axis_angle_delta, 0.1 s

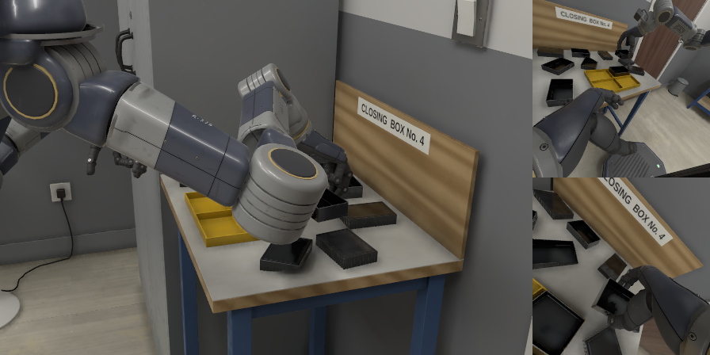R 531 -120 89, 1 0 -100, 100 -4 1, 58, tips 15 10 125, 23 83 126, 6 83 125, -10 42 56, -22 42 52. L 244 198 80, -38 -69 -62, -88 48 0, 77, tips 15 -1 124, 24 -92 125, 6 -92 125, -10 -40 66, -21 -39 60. Base. Camera -38 -952 514, 45 81 -37, 88 -48 1

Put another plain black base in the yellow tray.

right position: -5.4 4.2 -0.3; rotation: -0.01 0.18 -0.98 3.3; gripper: 4.3; thumb: 0.1 1.4 -0.1; index: 0.0 -0.8 -0.1; middle: 0.0 -0.7 -0.1; ring: 0.0 0.0 0.0; little: 0.0 0.0 0.0
left position: 0.0 0.0 0.0; gripper: 7.7; thumb: 0.0 0.1 0.0; index: 0.0 0.0 0.0; middle: 0.0 0.0 0.0; ring: 0.0 0.0 -0.1; little: 0.0 0.0 0.0
base: 0.0 0.0 0.0
